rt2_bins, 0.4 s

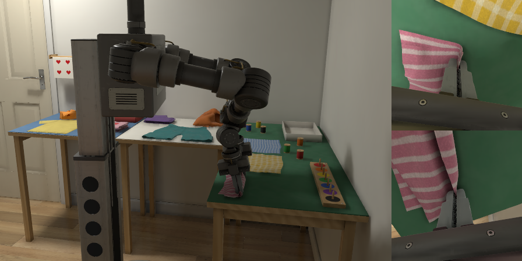R 432 -88 782, 24 -3 -97, 96 -14 24, 3. L 460 94 781, 24 -3 -97, 96 -14 24, 3. Base. Camera 315 -1356 1332, -3 97 -25, 100 4 1

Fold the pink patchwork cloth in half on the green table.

0 119 129 132 126 120 128 195 119 129 132 127 120 128 201 128 128 128
